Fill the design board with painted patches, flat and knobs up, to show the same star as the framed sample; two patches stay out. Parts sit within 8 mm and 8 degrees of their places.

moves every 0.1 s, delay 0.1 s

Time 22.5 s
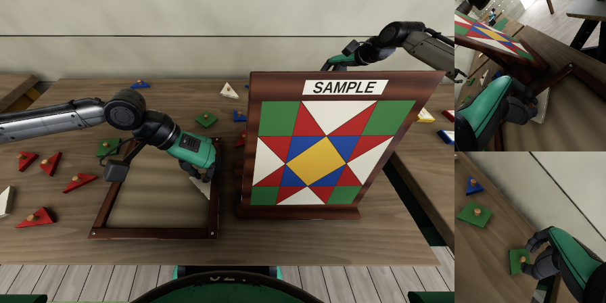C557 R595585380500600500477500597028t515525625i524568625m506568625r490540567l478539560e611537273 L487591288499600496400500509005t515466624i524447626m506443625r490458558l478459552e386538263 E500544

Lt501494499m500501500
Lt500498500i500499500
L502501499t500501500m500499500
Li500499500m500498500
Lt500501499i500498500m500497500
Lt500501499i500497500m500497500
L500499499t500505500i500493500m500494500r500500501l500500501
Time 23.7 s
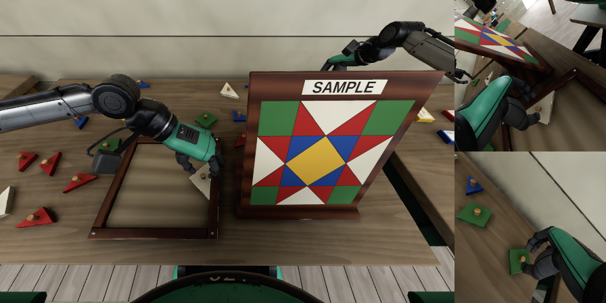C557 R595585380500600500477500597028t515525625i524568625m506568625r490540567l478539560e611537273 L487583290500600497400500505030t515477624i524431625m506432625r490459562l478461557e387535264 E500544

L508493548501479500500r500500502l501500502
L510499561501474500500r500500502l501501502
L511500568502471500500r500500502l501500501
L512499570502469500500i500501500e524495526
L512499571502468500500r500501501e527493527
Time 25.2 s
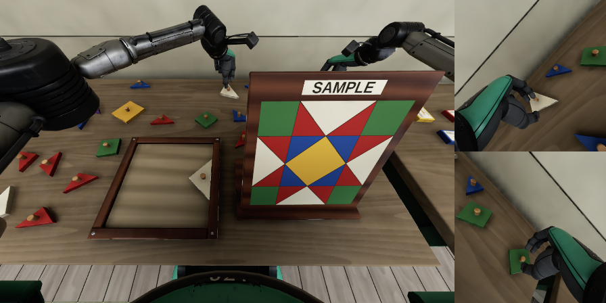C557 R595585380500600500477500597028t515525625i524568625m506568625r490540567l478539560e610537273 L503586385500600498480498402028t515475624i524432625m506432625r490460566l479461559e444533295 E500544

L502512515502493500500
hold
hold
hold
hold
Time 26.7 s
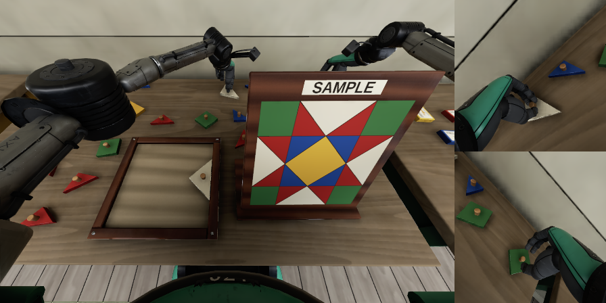C557 R595585380500600500477500597028t515525625i524568625m506568625r490540567l478539560e611537273 L503595389500600500486500401006t515465625i524444626m506443626r490460566l479461559e451538295 E500544

Lt500495498i499502498m500501498
L500498499t501492497i499503498m500502498r500500497l500500497
L500491499m500503498
L500483500t501492498i499505499m500505499r500500497l501500497
L500475500r500500497l501499498
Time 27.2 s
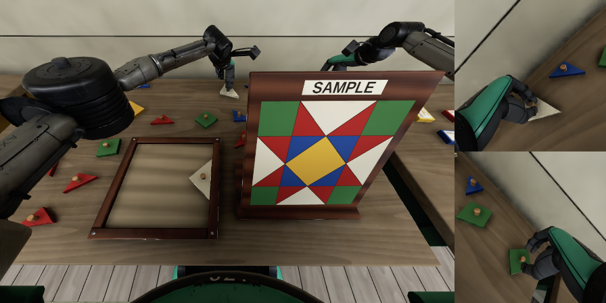C557 R595585380500600500477500597028t515525625i524568625m506568625r490540567l478539560e611537273 L503592389500600500486500401005t515463624i524445625m506442625r490460563l479461557e450536295 E500544

L500474499l501499498
L500482499r500500497l500500498
L500492499i499503499r500500497l500500498
L500499500
hold
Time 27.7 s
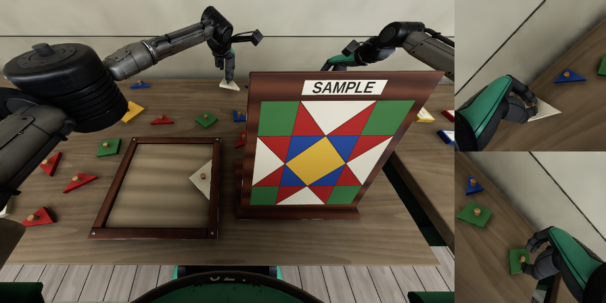C557 R595585380500600500477500597028t515525625i524568625m506568625r490540567l478539560e611537273 L503585389500600500486500401004t515464624i524446626m506443626r490460559l479460554e449533296 E500544

Lr500499499l500499499
R500505500t500507499i500496500m500496500
R501516502
R501523502i500496500m500496500 Lm500504498r500499499
R501522502t500504500i500495500m500496500
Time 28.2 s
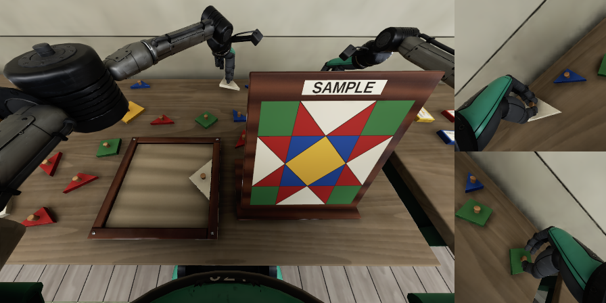C557 R596591380500600500477500597018t515531624i524564625m506565625r490540567l478539560e610539274 L503585389500600500486500401004t515464624i524446626m506443626r490459558l478459553e449533296 E500544

R500513501m500496500
R500506500t500503500i500495500m500496500
Rt500504500i500495500m500496500
Rt500504500i500495500m500496500
Rt500505500i500495500m500496500
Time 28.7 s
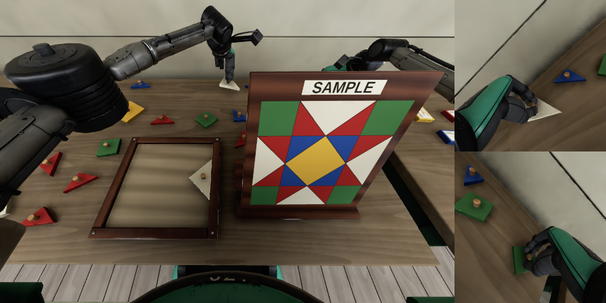C557 R596594381500600500477500597009t515534625i524557625m506559625r490540567l478539560e609541274 L503585389500600500486500401004t515464624i524446626m507443626r490458558l478459553e449533296 E500544

Rt500501500i500495500m500495500
R500502500i500495500m500501500
Rt500506498i499499499m500499499r500500499
R500498500t500510497i499499499m500497498r500500497l501500497
R500490500i499499498
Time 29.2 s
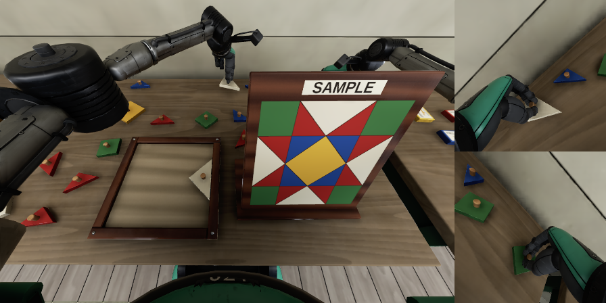C557 R596594381500600500477500597005t515536624i524554625m506558625r490540566l479539559e609541274 L503585389500600500486500401004t515464624i524446626m507443626r490458558l478459553e449533296 E500544

R500480500i499497499r500500497
R500472499t500506498m500495498r500500497l500500497e503487499
R500476499r500500497
R500486499r500500497
Rt500507498r500500497l500501498
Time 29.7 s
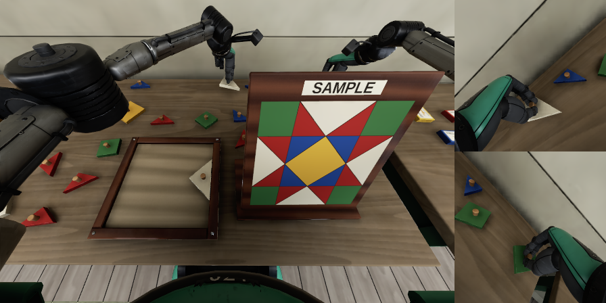C557 R596584381500600500477500597004t515536624i523553625m506558625r490540561l479539555e610537274 L503585389500600500486500401004t515464624i524446626m507443626r490458558l478459553e449533296 E500544

hold
hold
R494490498500499500500r500501499l500501499 L496492498500502500500
R487479497500498500500 L492485496500505500500e484491500
R479465494500496500500 L483482493501511500500
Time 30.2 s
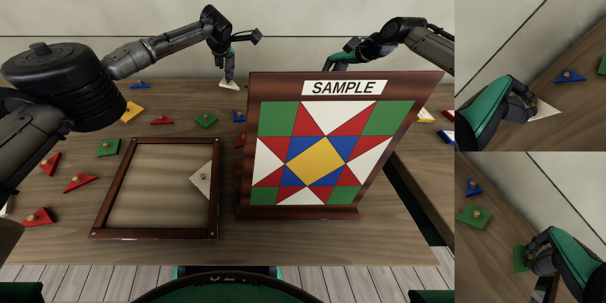C557 R593581380499600500476500597004t515536624i523553625m506558625r490541558l478541553e610535273 L502583388500600500483500401004t515464624i524446626m507443626r490458558l478459553e446532296 E500544

R472456492500495499500r499501499 L477485490500516500500
R465447490500494500500 L472491489500519500500
R460443490500493500500 L472496489500519500500
R459441489500493500500e493477507 L476500490500516500500
R458442488500492500500e490475509 L483500492499512499500
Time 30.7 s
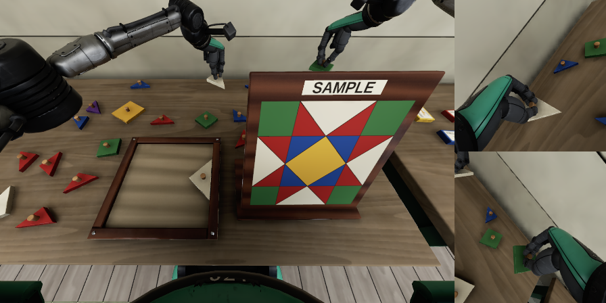C557 R576555375500600500466500594004t515536624i523553625m506558625r490541558l478541553e609527274 L490579383499600501456500410004t515464624i524446626m507443626r490458557l478459553e429532293 E500544

R456443488499492500500 L491499496499507499500
R455445488499492500500
R456451488500492500500
R459458488500493500500
R466469490500494501500
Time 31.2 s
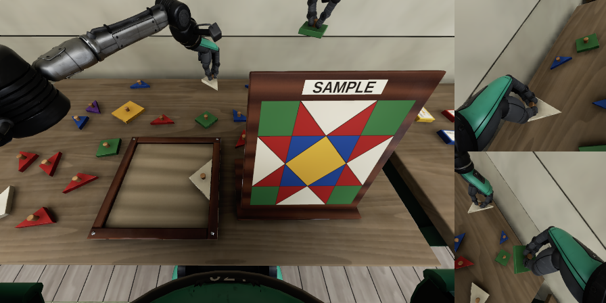C557 R555530369500600500454500589004t515536624i523553625m506558625r490541558l478541553e601517280 L488579382500600500450500413004t515464624i524446626m507443626r490458557l478459553e426533293 E500544

R473479492500495501500
R485490496
hold
hold
hold
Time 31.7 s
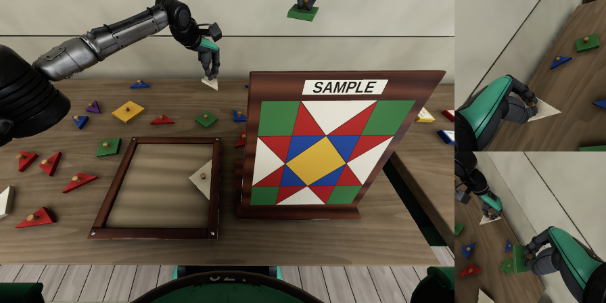C557 R547524367500600500450500587004t515536624i523553625m506558625r490541558l478541553e598514282 L488579382500600500450500413004t515464624i524446626m507443626r490458557l478459553e426533293 E500544

hold
hold
B497504500
Rt499507498i500499499r500501499 B491511500
B484520500
R496497496500500499500 B477527501
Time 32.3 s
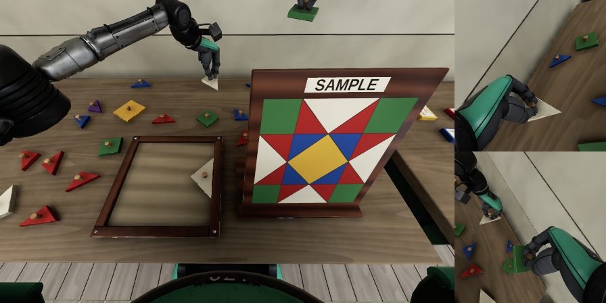C557 R547525367499600500450500587004t515536624i523554625m506558625r490542557l478541553e597514281 L487579382500600499450499413004t515464624i524446626m507443626r490458557l478459553e425533292 E500544

B472534501
B467539500
B464543500
B461546501
B460547501
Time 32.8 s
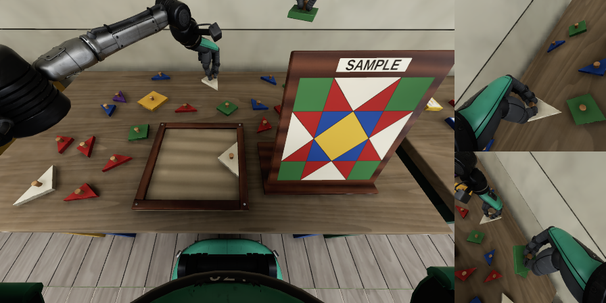C557 R547525367500600500450500587004t515536624i524554625m506558625r490542557l478541553e597514282 L487579382500600500450500413004t515464624i524446626m507443626r490458557l478459553e426533292 E500544

B461547501
B463545501
L501500500 B466541501
B469536500
B475530500
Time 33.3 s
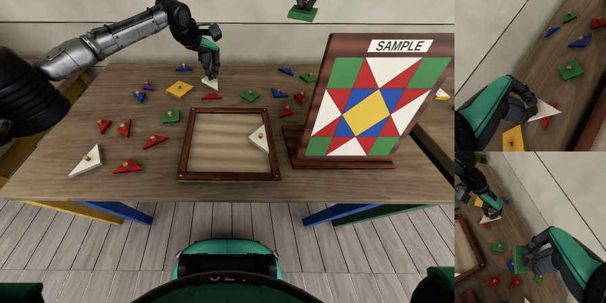C557 R547524367500600500450500587004t515536624i524554625m506558625r490542557l478541553e598514282 L488579382500600500450500413004t515464624i524446626m507443626r490458557l478459553e427533293 E500544

B481523500
B488514501
hold
hold
hold
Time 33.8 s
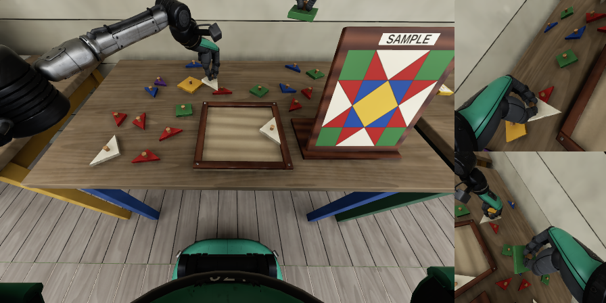C557 R547524367500600500450500587004t515536624i524554625m506558625r490542557l478541553e598514282 L488579382500600500450500413004t515464624i524446626m507443626r490458557l478459553e426533293 E500544

hold
hold
hold
hold
hold
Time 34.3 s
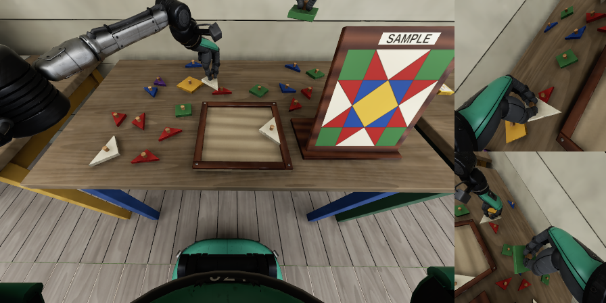C557 R547524367500600500450500587004t515536624i524554625m506558625r490542557l478541553e598514282 L488579382500600500450500413004t515464624i524446626m507443626r490458557l478459553e426533293 E500544

L503500492500505500500
L506500482500511500500
L509501470500518500500
L512501462500523500500
L514501455500527500500
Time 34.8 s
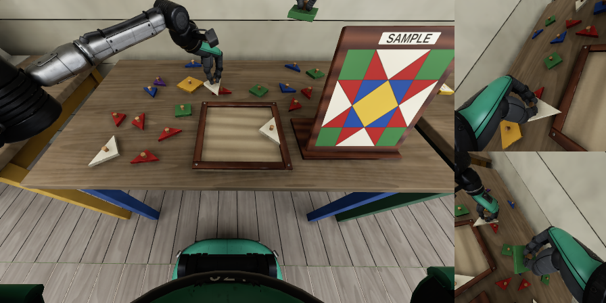C557 R547524367500600500450500587004t515536624i524554625m506558625r490542557l478541553e598514282 L491579372500600500433500426004t515464624i524446626m507443626r490458557l478459553e420535290 E500544

L516500451500531500500e483505492
L517499448500532500500
L518499447499533500500
L518500447499533500500
L518500448499533500500
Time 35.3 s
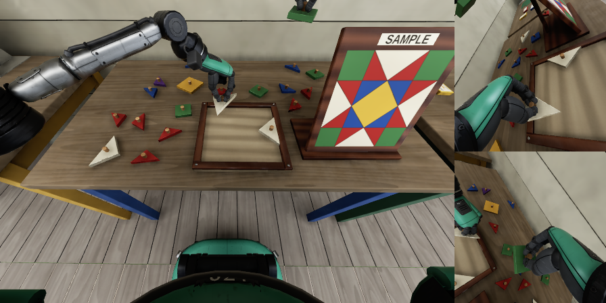C557 R547525367500600500450500587004t515536624i524554625m506558625r490542557l478541553e598514282 L500580347500600501404500471004t515464624i524446626m507443626r490458557l478459553e414539287 E500544

L518500448499532500500t499492498i500502499e501505500
L518500447499533500500e504503502
L518500447499533500500
L518500448499532500500
L516499452499530500500
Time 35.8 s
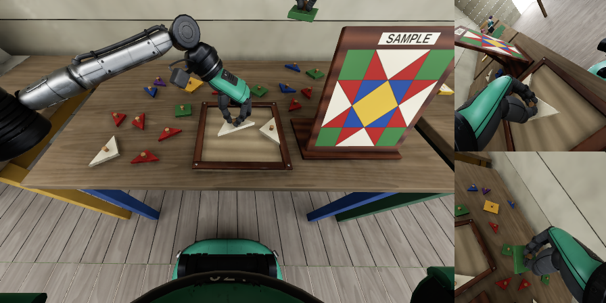C557 R548525367500600500450500587004t515536624i524554625m506558625r490542557l478541553e598514282 L508579321500600500403500526004t515463625i524445626m507443626r490458557l478459553e415541287 E500544

L514501457500527501500
L511507467500521501500
L508511477499514500500e508504503
L504509489499507500500
L501503496t501493497m499505497
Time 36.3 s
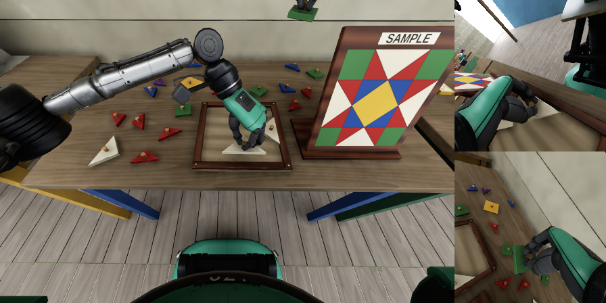C557 R547524367500600500450500587004t515536624i524554625m506558625r490542557l478541553e598514282 L513582307500600500416500555004t515463625i524445626m507443626r490458557l478459553e420543289 E500544

L500500499
hold
hold
L498504501501499500500
L497509501502498500500
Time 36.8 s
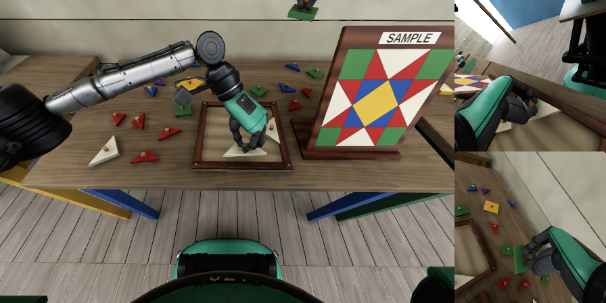C557 R547524367500600500450500587004t515536624i524554625m506558625r490542557l478541553e598514282 L513583307500600501416499555004t516463624i524445625m506443625r490458557l478459553e420544289 E500544

L497512501
L499512500
L499511500
L500509500
L500507500501500500500
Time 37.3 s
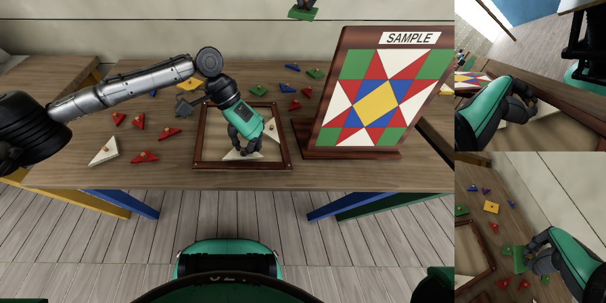C557 R547524367500600500450500587004t515536624i524554625m506558625r490542557l478541553e598514282 L512589307500600502416499554004t516463624i524445625m506443625r490458557l478459553e418546288 E500544

L500506498
L500505497
L500504498
L500502499
hold
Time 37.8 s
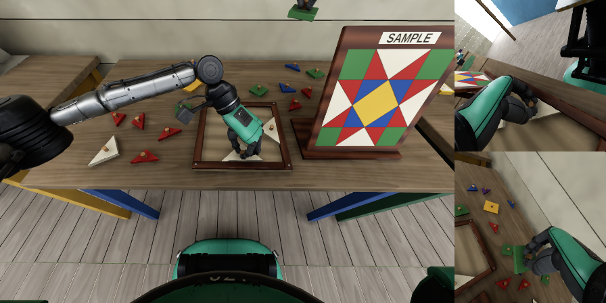C557 R547524367500600500450500587004t515536624i524554625m506558625r490542557l478541553e598514282 L512591306500600503416498554004t515463624i524445625m506443625r490458557l478459553e418547287 E500544

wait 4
L499499499
hold
hold
hold
L500500499t501495499m500503499
L500501499t500498500i500501500m500501500
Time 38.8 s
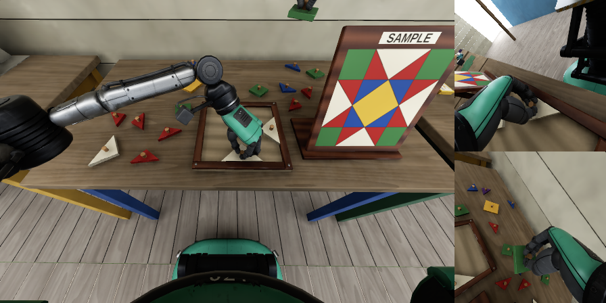C557 R547524367500600500450500587004t515536624i524554625m506558625r490542557l478541553e598514282 L512591306500600503416498554004t515463624i524445625m506443625r490458557l478459553e418547287 E500544

Lt500501500i500499500m500499500
R499500498 Lt500501500i500498500m500499500
R493504490500498500500 Lt500502500i500497500m500498500
R487510481500495500500 L500498500t500503500i500497500m500498500
R480520469500492500500 L500489499t500506500i500492500m500494500r500500501l500500501
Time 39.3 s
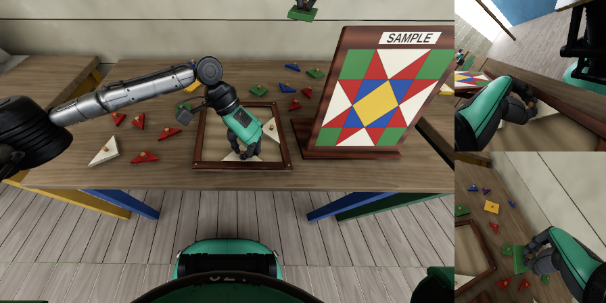C557 R546526365500600500449500586004t515536624i524554625m506558625r490542557l478541553e600516281 L512591306500600503416498554008t515466624i524444625m506441626r490458557l478459553e418547287 E500544

R477529460500491500500 L499480500t500510500i500487500m500491500r500502503l500501504
R476540451500489500500 L494475502500498500500t500507500i500490500r500501506l500501503
R479548447499488501500e528520477 L486477505499495500500l500500503e488488497
R484553445499487501500 L470484512499490500500r500500504l500500503e474490489
R488555445499487500500 L455492518499485500500l500500502e463494480
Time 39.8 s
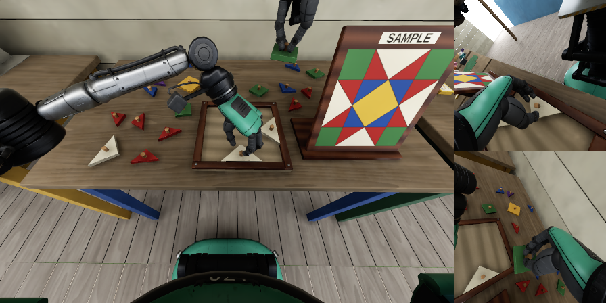C557 R535544343500600501434500575004t515536624i524554625m506558625r490542557l478541553e612525271 L508582307499600502413498550028t515474624i524432625m506431626r490459563l478460556e413543286 E500544

R493557445499488500500 L442498522499482500500i499500500r500500502l500500502e456496472
R497557446499489501500 L436500524499480500500e456496467
R503553450499490501500 L433500526499479500500l501501502e459495465
R505547456499491500500 L433499526499478500500r500500501l501501501e465494465
R506537466499492500500 L433499526499478500500e470494466
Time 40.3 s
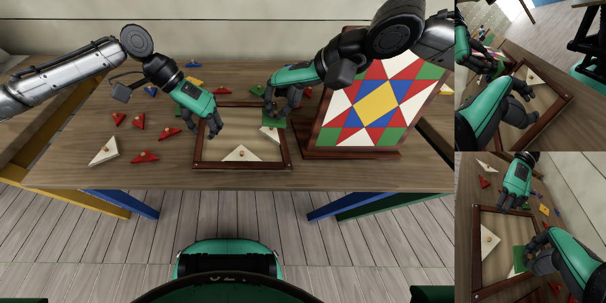C557 R534571318500600501421500562004t515536624i524554625m506558625r490542557l478541553e624533255 L478581319500600500402500519028t515475624i523431625m506431626r490460565l479461559e392540270 E500544

R505527475499494500500 L433499526500479500500e475493468
R503515486 L433501526500479500500e480494472
L434500526500479500500e484494475
L434500526500478500500e487494478
L433499526500478500500
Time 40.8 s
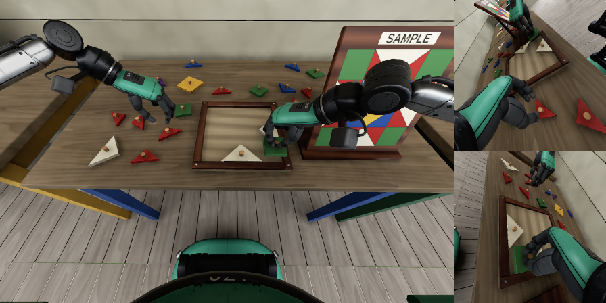C557 R535581309500600500417500556004t515536624i524554625m506558625r490542557l478541553e626534249 L445581332500600500402500482028t515475624i523431625m506431626r490460566l479461559e382538256 E500544

L433499526500478501500
L435500525500479501500
L440506523500481501500
L447513521500483500500
L461517516501487500500
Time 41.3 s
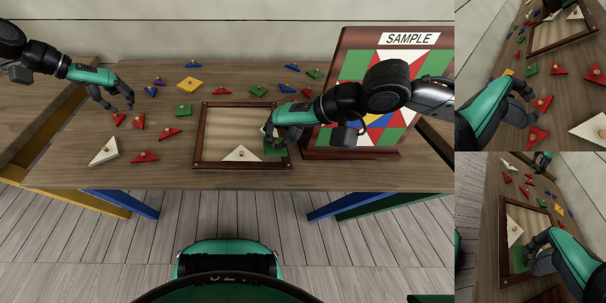C557 R535581309500600500417500556004t515536624i524554625m506558625r490542557l478541553e626534249 L413583344500600499414500448028t515475624i523431625m506431626r490460566l479461559e381537252 E500544

L475518510501492501500
L488512505501496501500
hold
hold
hold
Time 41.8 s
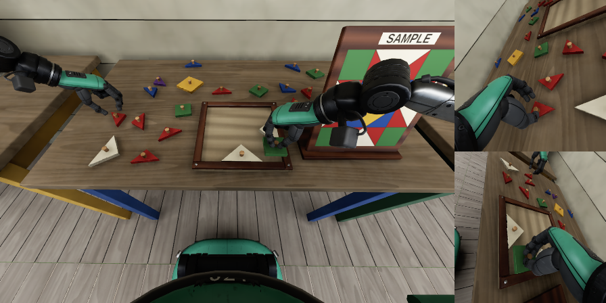C557 R535581309500600500417501556004t515536624i524554625m506558625r490542557l478541553e626534249 L403589348500600500420500439028t515475624i523431625m506431626r490460566l479461559e381539253 E500544

hold
R499505501501500499500
R499511502501500498500
R499514501500500498500
R500513501
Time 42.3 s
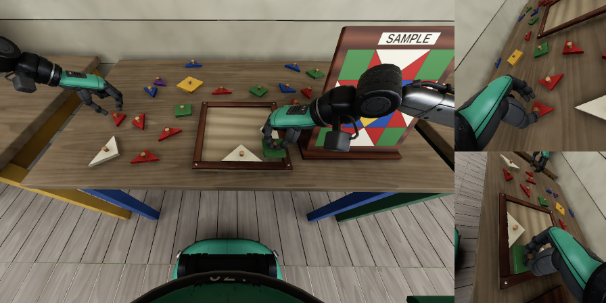C557 R535585310502600500417502556004t515536624i524554625m506558625r490542557l478541553e625535251 L403589348500600500420500439028t515475624i523431625m506431626r490460566l479461559e381539253 E500544

R500511500
R500509499
R501507498
R502506498
R502505498
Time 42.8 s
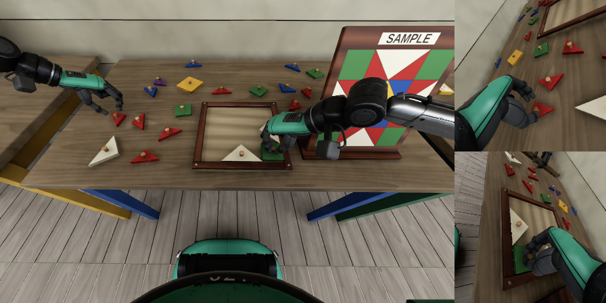C557 R535590309503600500417502556004t515536624i524554625m506558625r490542557l478541553e625537250 L403589348500600500420500439028t515475624i523431625m506431626r490460566l479461559e381539253 E500544

R501504499
hold
hold
Rt500505499i500499500m500496498 L496508501t500498500i500502500m500503500
R500501500t500502500m500499500 L493515502t500495500i500505500m500505500
Rt500499500i500501500m500501500 L494517502m500505500
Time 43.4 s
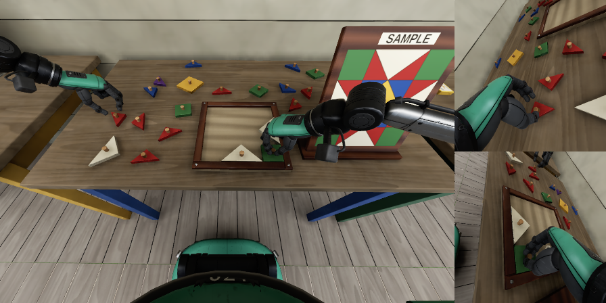C557 R536590309503600500417502556004t515536624i524554625m506558625r490542557l478541553e625537250 L403590348500600500420500439026t515474624i523432625m506433626r490460566l479461559e381540253 E500544

Rt500498500i500502500m500501500 L497512502t500496500i500505500m501506500e501500503
Rt500498500i500503500m500502500 L499507501t500496500i500505500m501505500
R501500500t500497500i500503500m500503500 Li500505500m500506500
R501491499t500493500i500508500m500507500r500499501l500500501 Lt500496500i500505500m500506500
R500482501500501500500t500488500i501514500m500511500r500500502 Lt500496500i500505500m500506500
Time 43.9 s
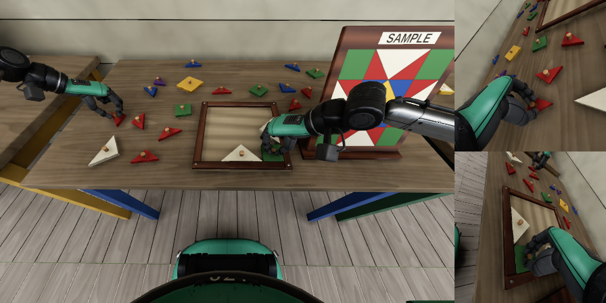C557 R536590309503600500417502556009t515534624i524557625m506560625r490542557l478541553e625537250 L401595349500600500420500440012t515467624i523440625m506441626r490460566l479461559e381540254 E500544

R497476506500504500500t500491500i500512500m500508500r500498506l501497503 Lt500496500i500505500m500506499
R495479513500508500500t500496500i500506501m500504500l501498504 Lt500501500i500506500m500501499
R492486527500515501500r500500504 Lt501495498i500502499m500503498
R489495539500523501500m500499500r500501503 L500499500t501491497i499502498m499504498r500500497l500500498
R488499549501529501500r500500502l500500502 L500492500t501491498i499500499m500503499
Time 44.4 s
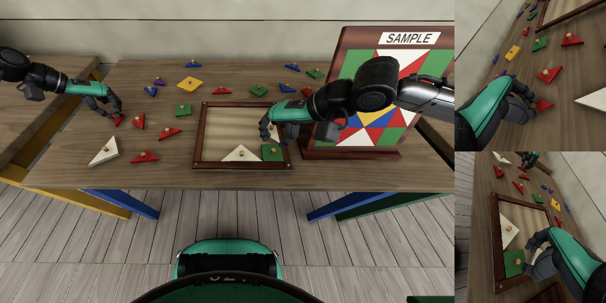C557 R533581316502600499427502568029t515525624i524569626m506569625r490541563l479539557e622536258 L401595349500600500420500440007t515467624i524445626m507445625r490460566l479461559e381540254 E500544

R488500554501532500500r500500502e473503540 L501484499t500494498m500502499l501500497
R490499557501534500500l500500502e470502540 L507478497t500496499i500502499r500500497
R493499557502535500500r500500501e467502538 L517476494i500503499l500500498
R497500557502535500500e465503535 L533477490499499500500r500500497l500499498
R499500558502534500500e462501533 L548478485499498500500
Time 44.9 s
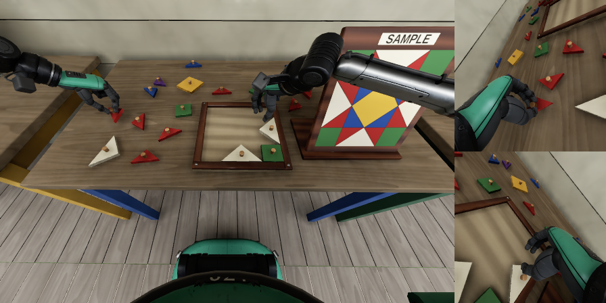C557 R529581343500600499474501597028t515525624i524568626m506568625r490541566l478539559e606538277 L406586347500600500421500439006t515466624i524443625m507445625r491460561l479461556e380537251 E500544

R502500558501534500500e458499531 L561484481500497500500t500494498i499503499r499499498l500499498
R505500557501534500500e455498529 L570492478500497500500t500493498m499503499
R509500557502535499500e451497527 L574496477500497500500l500499498
R511502557502534499500e446498525 L575499476499497499500r500499498
R513505553501531499500e444497520 L574500477499497499500i499504499m500503499
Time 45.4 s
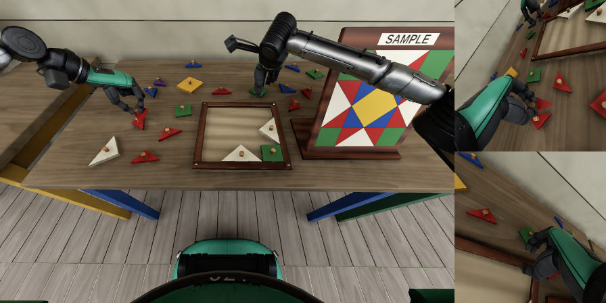C557 R531582372500600499532501595028t515525624i524568626m506568625r490541566l478539559e583537291 L438581337499600500424499435006t515465624i524444625m506445625r490459559l478459553e380535251 E500544

R513509546501528499500 L574500477500497499500
R511514534501521499500 L574500476500497500500
R508516523502514499500 L574500476500497500500
R505512512502507499500 L574500477500497500500
L575500477500497499500e534506543
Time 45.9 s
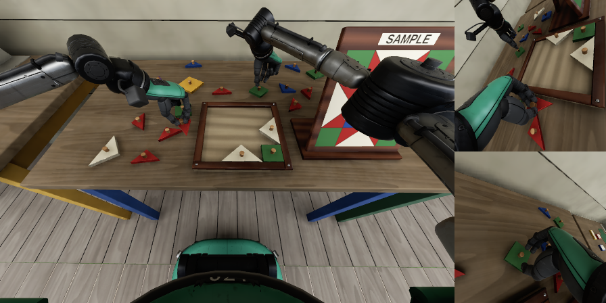C557 R536587390500600499565501576028t515525624i524568626m506568625r490541566l478539559e561537295 L475581326499600500427499432005t515465624i524444626m506445626r490458558l479459552e389539266 E500544

L575500476500497499500e542505545
L573500476500497500500t501495499m500502499r500499500e549505544
R501499500500500500500 L568499478500497500500i499503499e553505539
L561500481500497500500r500500501l500500501e552503532
L547503485
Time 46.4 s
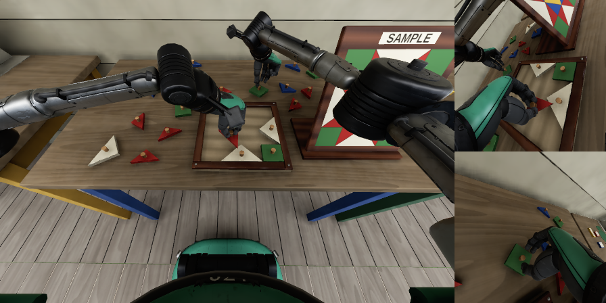C557 R536588390500600500565500576028t515525624i524568626m506568625r490541566l478539559e560537295 L511581315499600500431499428006t515465624i523444626m506445625r490458558l479459552e412541286 E500544

L532506490t500495499
L516505495500499499500t500494498
L506502498t500495499m500501500
hold
Lr500500501l501501501
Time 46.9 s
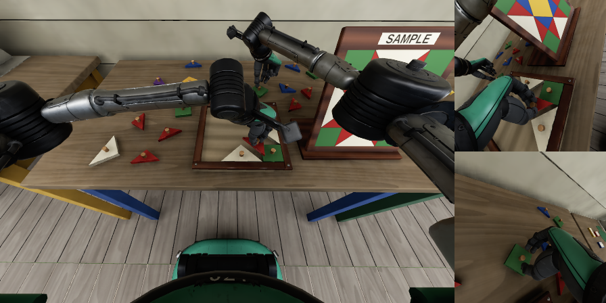C557 R536588390500600500565500576028t515525624i524568626m506568625r490541566l478539559e560538295 L523583311500600500432500427006t515465624i523444626m506445626r490458559l478459553e421543290 E500544

Lm500502499
L500502501498500502500
L500507502494499504500
L500510503493499505500
L500512502495499504500
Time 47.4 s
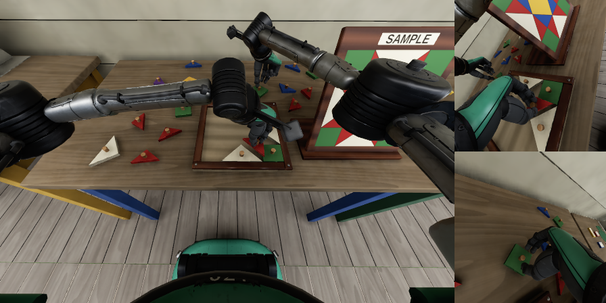C557 R536588390500600500565500576028t515525624i524568626m506568625r490541566l478539559e561538295 L523585312497600495433494426006t515465625i523444626m506445626r490458560l479460554e423543290 E500544

L500511501
L500510500
L500508499
L502507498
L502506497
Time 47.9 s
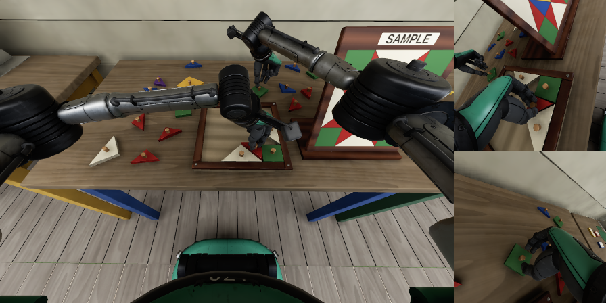C557 R536588390500600500565500576028t515525624i524568626m506568625r490541566l478539559e561538295 L523590312494599492433490426006t515465625i523444626m506445626r490458560l479460554e424545290 E500544

L502504497
L501502498
hold
L501501499499500500500
hold
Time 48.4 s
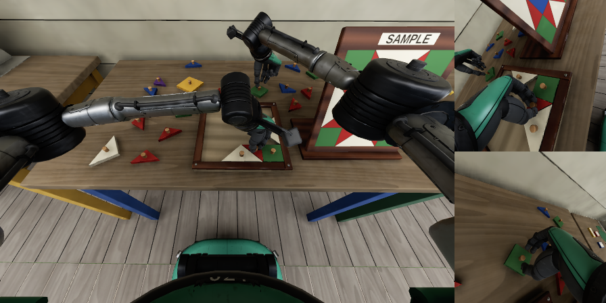C557 R536588390500600500565500576028t515525624i524568626m506568625r490541566l478539559e561538295 L523591311494600492433490426006t515465624i523444626m506445626r490458560l479460554e424546290 E500544

Lt501494498r500500499l500500499
R500501500t500503500i500496500m500498500 Lt500495498
R499508501t500505500i500494500m500495500 Lt500498500i500501500m500501500
R499515502i500494500 L500501499t500501500i500499500m500499500r500500501l500500501
R499516501t500504500i500494500m500495500 Lt500502500i500498500r500500501
